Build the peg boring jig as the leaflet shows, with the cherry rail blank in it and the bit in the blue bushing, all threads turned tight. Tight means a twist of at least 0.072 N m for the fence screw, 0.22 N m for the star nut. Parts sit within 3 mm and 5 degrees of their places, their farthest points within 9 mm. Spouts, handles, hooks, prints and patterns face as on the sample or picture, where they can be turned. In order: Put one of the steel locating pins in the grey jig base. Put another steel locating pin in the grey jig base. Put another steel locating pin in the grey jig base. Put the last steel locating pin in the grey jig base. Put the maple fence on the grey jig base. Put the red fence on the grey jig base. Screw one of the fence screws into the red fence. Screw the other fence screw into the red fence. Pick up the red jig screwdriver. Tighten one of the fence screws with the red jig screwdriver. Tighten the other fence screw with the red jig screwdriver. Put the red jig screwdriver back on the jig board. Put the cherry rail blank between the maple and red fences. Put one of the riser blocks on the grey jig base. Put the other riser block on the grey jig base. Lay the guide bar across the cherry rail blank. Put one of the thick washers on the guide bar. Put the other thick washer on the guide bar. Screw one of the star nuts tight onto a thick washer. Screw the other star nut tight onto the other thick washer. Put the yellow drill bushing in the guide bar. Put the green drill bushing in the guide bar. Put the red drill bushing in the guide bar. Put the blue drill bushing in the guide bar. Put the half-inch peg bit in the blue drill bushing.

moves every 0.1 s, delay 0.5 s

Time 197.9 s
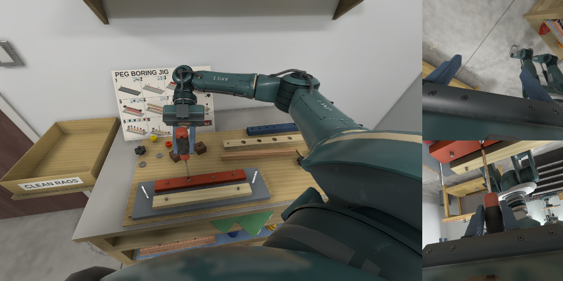C542 R483583329505562421600502508030e553550348 L363562206500600500581500559110e405522146 E464542

R500502500
R500504500
R500505500
R500505500
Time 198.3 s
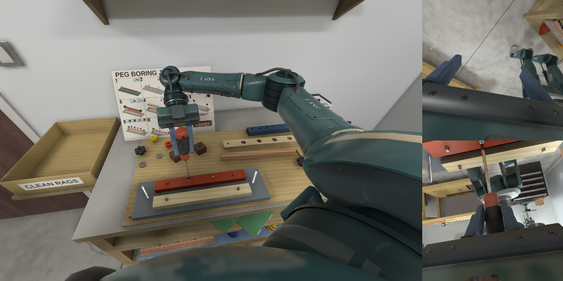C542 R483584329517562423597502524030e545549348 L363562206500600500581500559110e405522146 E464542

hold
hold
hold
R500503500501506500500
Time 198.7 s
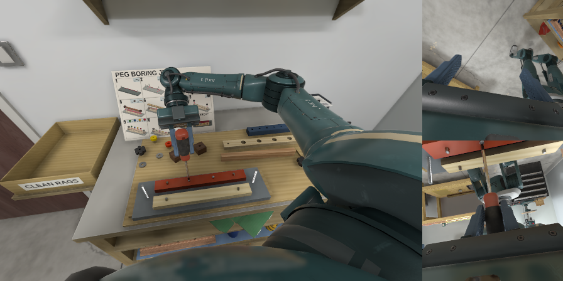C542 R483585329517562423597503524030e545550348 L363562206500600500581500559110e405522146 E464542

R499503500501513500500
R499503500500517500500
R499503500500518500500
R499503500501519500500
R499503500501519500500
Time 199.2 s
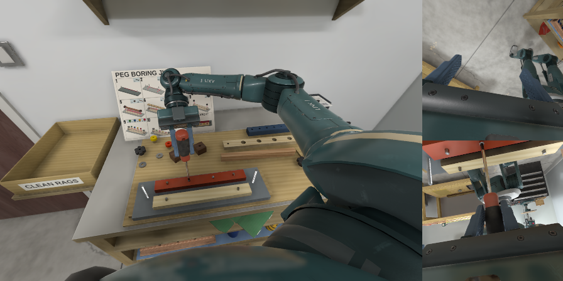C542 R483585330517562423597502523030e545550348 L363562206500600500581500559110e405522146 E464542

R499502501500519500500
R499502501500519500500
R499502501500519500500e527497493
R499502501501519500500
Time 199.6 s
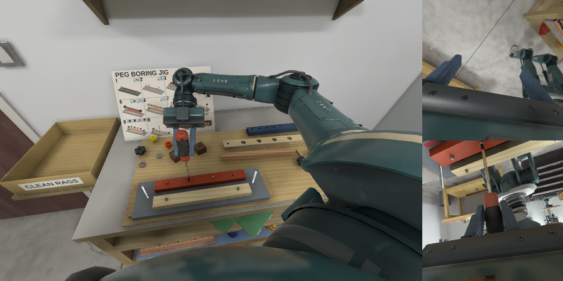C542 R483585329498562421600502500030e553550348 L363562206500600500581500559110e405522146 E464542

R499502501501519500500
R499502501500520499500
R499502501500520499500
R500502501500518500500
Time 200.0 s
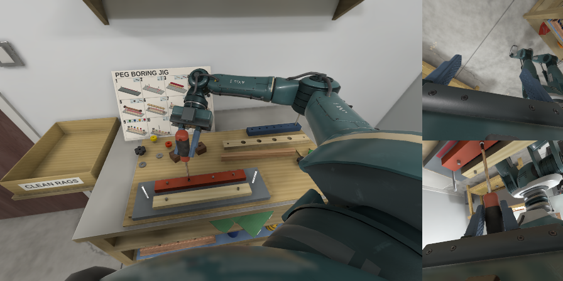C542 R482585330477561425596503473030e564551346 L363562206500600500581500559110e405522146 E464542

R500502501500514500500
R500502501500510499500
R500502501500508499500
R500502501500507499500
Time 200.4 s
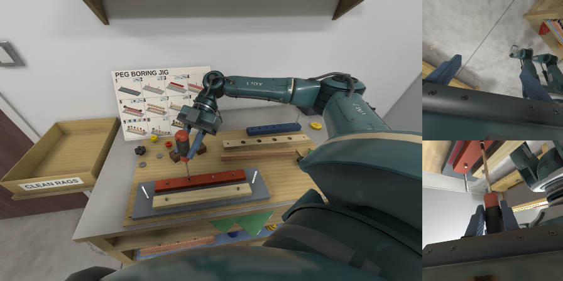C542 R482585330457561434585502448030e575550342 L363562206500600500581500559110e405522146 E464542

R500502501500507499500
R500502501500507499500
R500502500500508499500
R500502500500508500500
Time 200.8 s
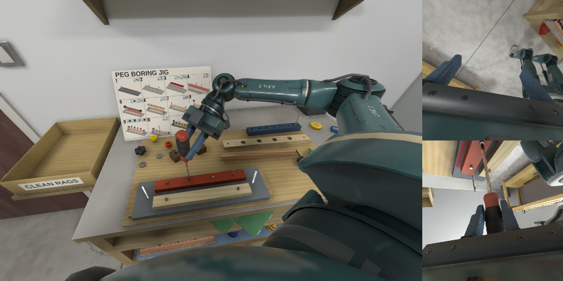C542 R482585330446561442575503434030e582549339 L363562206500600500581500559110e405522146 E464542

R501502500500507500500
R500502501500507499500
R500502501500507499500
R500502501500508499500
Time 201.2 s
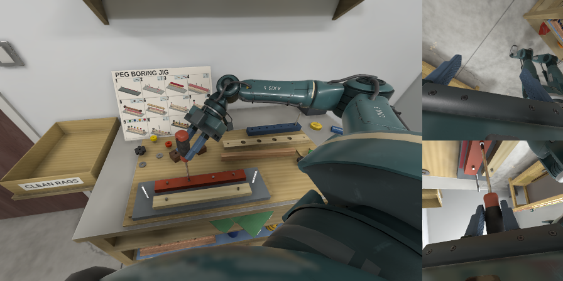C542 R482585330442561447569502427030e585549337 L363562206500600500581500559110e405522146 E464542

R500500500500499500500
hold
hold
hold
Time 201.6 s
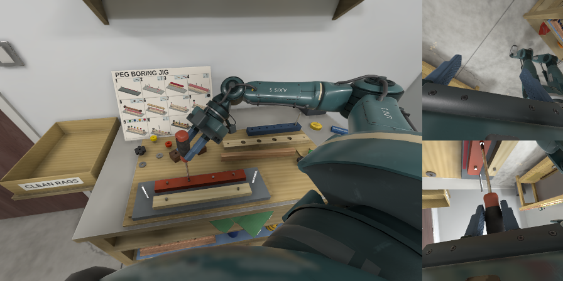C542 R482585330437561453562503421030e588548335 L363562206500600500581500559110e405522146 E464542

hold
R500494500501500499500
R503487501502501497500
R513481501506503492500
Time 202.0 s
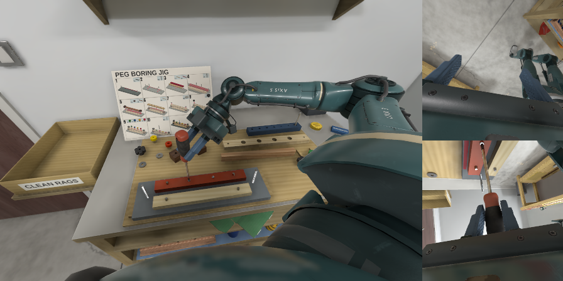C542 R482585330437561452562502421030e588548335 L363562206500600500581500559110e405522146 E464542

R527479502510505487500
R542483502512507484500
R552489502512507483500
R557493501511507482500
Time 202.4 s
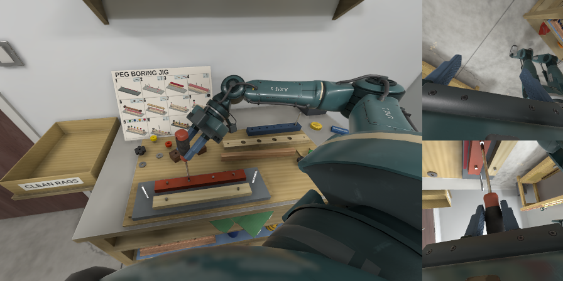C542 R482584330437562453562503421030e588548335 L363562206500600500581500559110e405522146 E464542

R559494501510507481500
R560498502510507480500
R560504502510507479500
R557514502509507479500
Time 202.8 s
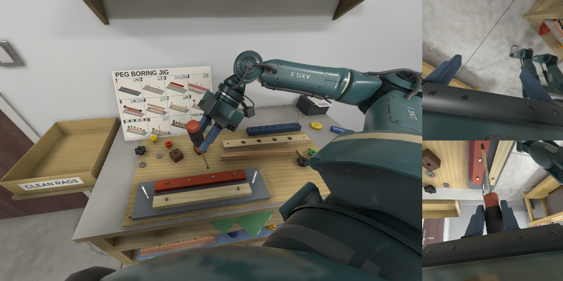C542 R495576331448579468555503417030e594544331 L363562206501600500581500559110e405522146 E464542

R554524503509507479500
R552531505508507479500
R550534506508507479500e511503480
R549535507507507479500e509502484
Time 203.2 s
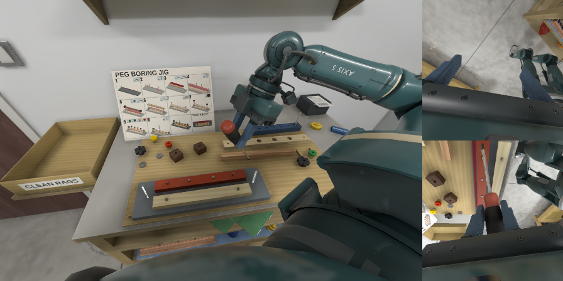C542 R520575331469594486547503412030e605543320 L363562206501600500581500559110e405522146 E464542

R548534507506507479500e508499487
R549533506506507479500e506495488
R549534503506507479500e505494490
R549534497505507479500e503494493
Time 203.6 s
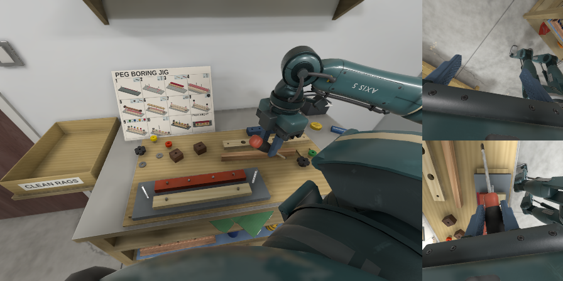C542 R542586333497600501538502407030e613544309 L363562206500600500581500559110e405522146 E464542

R546533492504507480500
R537532491503506483500
R526531492502504488500
R513529493501502494500
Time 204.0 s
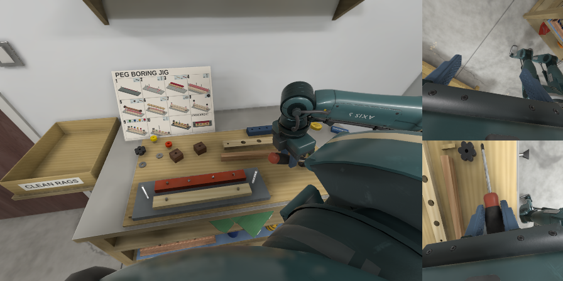C542 R563600336528596509527501404030e616544303 L363562206500600500581500559110e405522146 E464542

R504526495
R499519497
R499513498500500500500
hold
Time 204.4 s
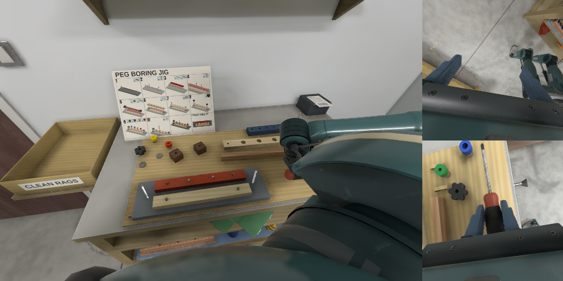C542 R580614334553584510518500402030e616541302 L363562206500600500581500559110e405522146 E464542

hold
hold
R500500500
hold
